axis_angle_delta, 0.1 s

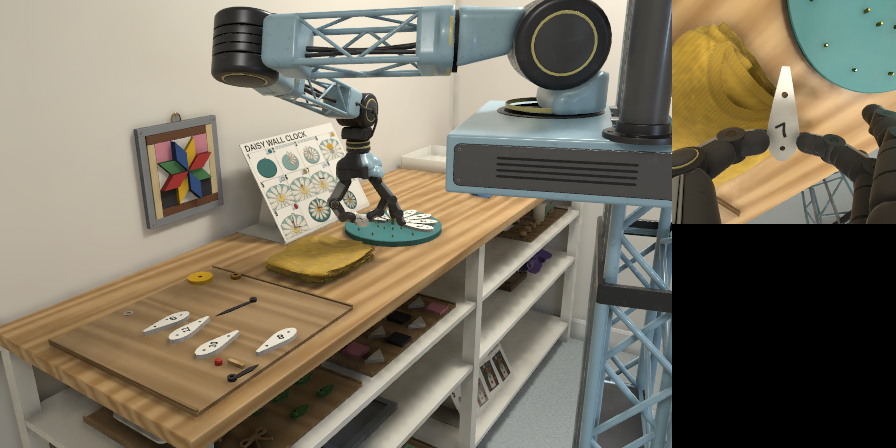R 511 -353 101, -2 -1 -100, -83 -56 3, 27, tips 0 -27 158, 30 94 176, 0 23 160, -30 95 176. Base. Camera 4 1023 583, 37 -87 -32, -93 -38 -3

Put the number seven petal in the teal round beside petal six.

position: -3.2 -5.9 0.1; rotation: -0.10 0.07 0.99 6.0; gripper: 1.2; thumb: 0.0 0.9 -0.4; index: 0.0 0.0 0.0; middle: 0.0 -1.4 -0.7; ring: 0.0 0.0 0.0
base: 0.0 0.0 0.0
